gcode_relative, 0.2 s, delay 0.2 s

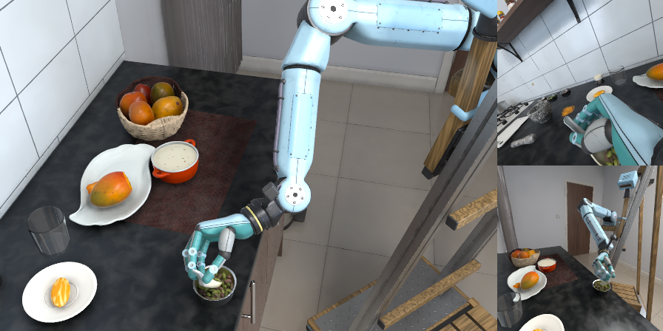R 169 750 131, -55 73 -41, 76 64 12, 9, tips 15 31 125, 21 56 126, 5 55 125, -13 55 121, -28 51 109. Camera -404 992 953, 63 -39 -67, -53 -85 -1

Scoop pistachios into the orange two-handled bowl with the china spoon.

G91 G1 X-3.0 Y5.1 Z-2.9 A-5.6 B-4.4 C0.2 S0.0
